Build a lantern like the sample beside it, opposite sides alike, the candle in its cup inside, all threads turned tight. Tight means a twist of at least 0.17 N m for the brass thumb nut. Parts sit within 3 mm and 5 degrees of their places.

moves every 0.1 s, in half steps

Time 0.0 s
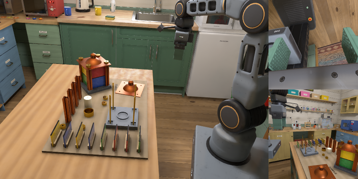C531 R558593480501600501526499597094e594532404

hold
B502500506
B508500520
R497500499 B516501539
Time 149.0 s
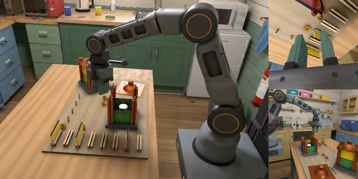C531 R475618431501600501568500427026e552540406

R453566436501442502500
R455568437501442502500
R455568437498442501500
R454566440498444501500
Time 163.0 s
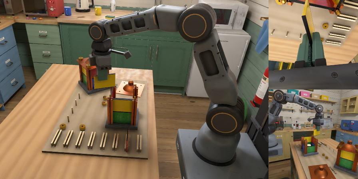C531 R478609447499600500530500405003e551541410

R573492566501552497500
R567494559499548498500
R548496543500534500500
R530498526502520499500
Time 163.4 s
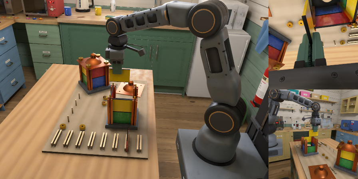C531 R491608458499600500499500400003e559538412

R513500513502510499500
hold
hold
hold
R515506499
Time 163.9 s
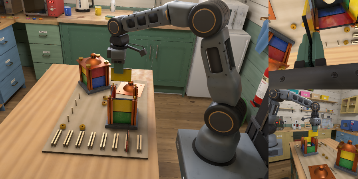C531 R492608459500600501496501400003e560538412

R527514499
R521522499
R506528500
R500524500499500498500
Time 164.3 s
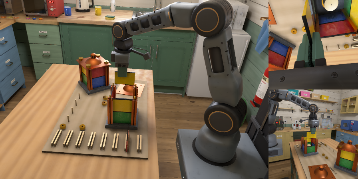C531 R496612459499600501496501400003e561537412

R500516500
R499510498
R499510498
R500506500
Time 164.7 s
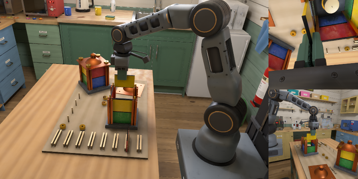C531 R496616459500600501496501400003e560538412

hold
hold
hold
R500518500
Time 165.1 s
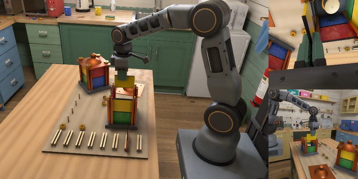C531 R496616459500600501496501400003e560538412

R500538500
R502550499
R502548499
R500538500
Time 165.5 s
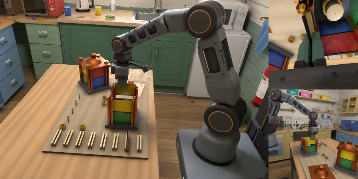C531 R496625459500600501496501400003e557539414

R500526500
R500518500
R500512500
R500506500
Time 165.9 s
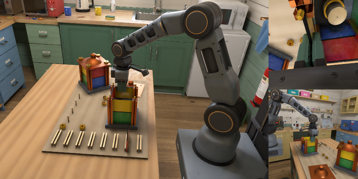C531 R496630459500600501496501400003e556540416

R500502500
hold
hold
R500502500500500500511
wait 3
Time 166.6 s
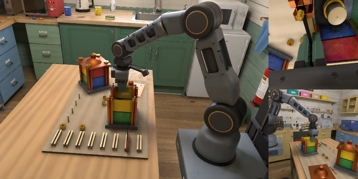C531 R496630459500600501496501400007e556540416

hold
R500500500
hold
hold
R500472500
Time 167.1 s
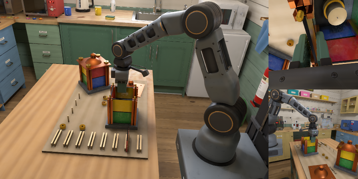C531 R496630459500600501496501400014e556540416

R501444497500498500512
R504438480500486500500
R504446456500472500500
R509472427500454500500
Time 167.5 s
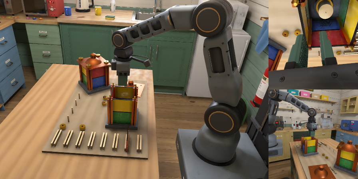C531 R497617452499600501512501401026e561537410

R515494402499438498500
R516502393499430498500
R515504391498430501500
R517516395498428501500
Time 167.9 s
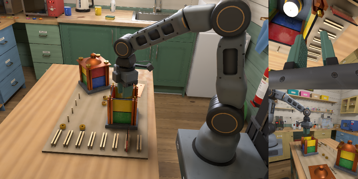C531 R500618429499600501560501420026e570533401

R515530402500424500500
R511554414500424500500
R511574427497426499500
R509584440497430499500
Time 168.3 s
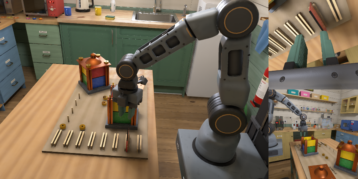C531 R503631411500600501594500465026e571533398

R507584451500436500500
R507568464500452500500
R506542479498470501500
R503518490498486501500
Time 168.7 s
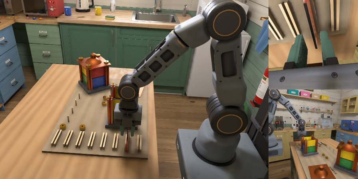C531 R504644404500600500600500496026e563535397

R501506497
hold
hold
R499514504
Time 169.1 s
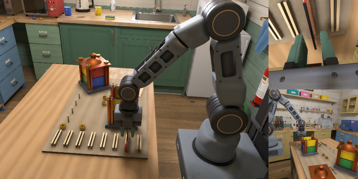C531 R504645404500600500600500497026e563535397

R501528508
R500530506
R501524502
R502514499
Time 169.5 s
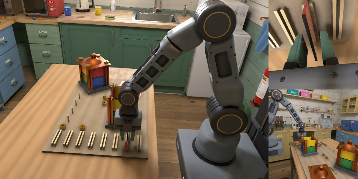C531 R504651405500600500600500497026e558536398

R500506500
hold
R500500500500500500474
hold
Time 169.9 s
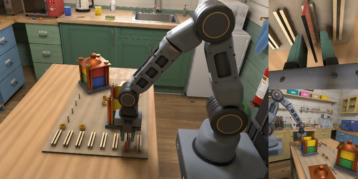C531 R504651405500600500600500497026e558537398

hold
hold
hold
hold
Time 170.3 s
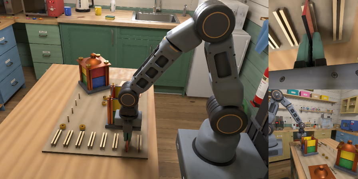C531 R504651405500600500600500497004e558537398

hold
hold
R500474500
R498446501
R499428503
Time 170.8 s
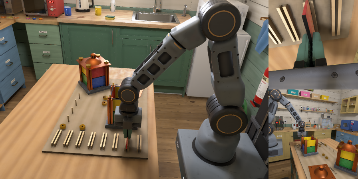C531 R504645405500600500600500497004e562535398

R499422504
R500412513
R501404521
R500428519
